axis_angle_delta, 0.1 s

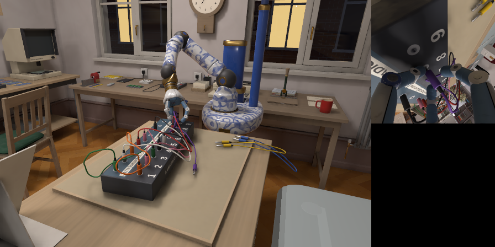R 477 -128 102, 57 39 -72, 50 53 68, 31, tips 0 -23 149, 22 10 144, -22 9 145. Base. Camera 1405 236 478, -88 -31 -36, -33 94 1

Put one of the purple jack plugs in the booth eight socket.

position: 0.1 0.1 0.1; rotation: 0.88 0.39 -0.26 0.8; gripper: 3.8; thumb: 0.0 -1.1 -0.4; index: 0.0 0.0 0.0; middle: -0.1 0.1 0.0
base: 0.0 0.0 0.0
